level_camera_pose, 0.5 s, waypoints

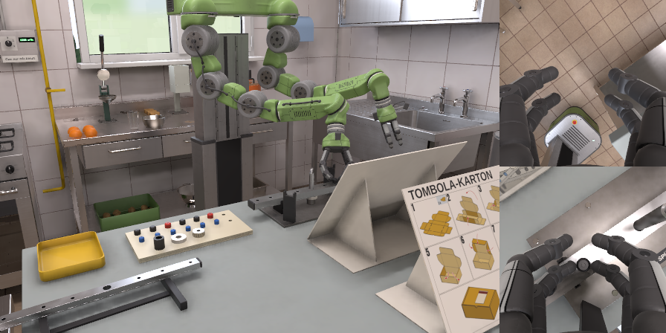R 286 464 1311, -5 87 -50, -100 0 10, 21, tips 18 -19 147, 18 18 146, -18 18 145, -18 -16 145. L 572 415 1593, 33 94 -6, -18 0 -98, 57, tips 18 37 146, 18 -36 147, -18 -36 147, -18 37 147. Base. Camera 554, 0 31 95, 100 1 0
R572616578495587450400500510021t500500500i500500500m500500500r500500500 L643604648533594494482500402057t500500500i500500500m500500500r500500500 B500500500

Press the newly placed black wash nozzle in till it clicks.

R571612578495587450400500510027t500497500i500503500m500502501r500496501 L643604648533594494482500402058
